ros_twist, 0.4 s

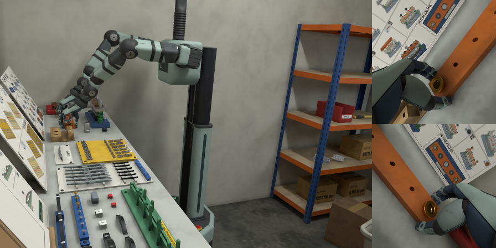R 620 -157 13, 0 0 -100, 99 11 0, 45, tips 13 8 105, 20 65 105, 5 64 105, -8 34 53. L 618 51 14, 0 0 -100, -99 10 0, 44, tips 13 -10 105, 20 -67 105, 5 -66 105, -8 -34 50. Base. Camera 734 1629 470, -41 -87 -26, -91 40 8

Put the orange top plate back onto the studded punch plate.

right_twist: {linear: {x: -0.014, y: -0.001, z: 0.154}, angular: {x: 0.00, y: 0.00, z: 0.00}}
right_gripper: {position: 0.030}
right_thumb: {thumb_x: 0.000, thumb_y: 0.002, thumb_z: -0.001}
right_index: {index_x: 0.000, index_y: -0.003, index_z: -0.001}
right_middle: {middle_x: 0.001, middle_y: -0.004, middle_z: 0.001}
right_ring: {ring_x: 0.000, ring_y: 0.000, ring_z: -0.003}
left_twist: {linear: {x: -0.013, y: -0.002, z: 0.157}, angular: {x: 0.00, y: 0.01, z: 0.00}}
left_gripper: {position: 0.029}
left_thumb: {thumb_x: -0.003, thumb_y: -0.001, thumb_z: 0.000}
left_index: {index_x: 0.000, index_y: 0.000, index_z: 0.000}
left_middle: {middle_x: 0.000, middle_y: 0.000, middle_z: 0.000}
left_ring: {ring_x: 0.000, ring_y: -0.001, ring_z: -0.002}
cmd_vel: {linear: {x: 0.000, y: 0.000}, angular: {z: 0.000}}
